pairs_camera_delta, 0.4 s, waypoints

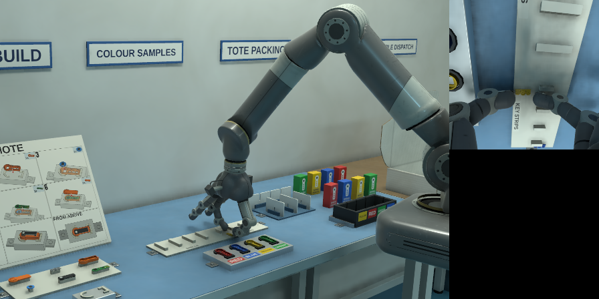R 15 225 1728, -7 97 25, -68 -23 70, 24, tips 0 -25 157, 30 125 157, 0 23 160, -30 124 157. Camera 605, 3 -98 -21

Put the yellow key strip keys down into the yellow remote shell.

position x=+0 y=+6 z=+1 rotation rx=+0.0 ry=-0.2 rz=+0.1 grip=-1 thumb thumb_x=+0 thumb_y=+2 thumb_z=+0 index index_x=+0 index_y=+0 index_z=+1 middle middle_x=+0 middle_y=-2 middle_z=+0 ring ring_x=+0 ring_y=+0 ring_z=+0
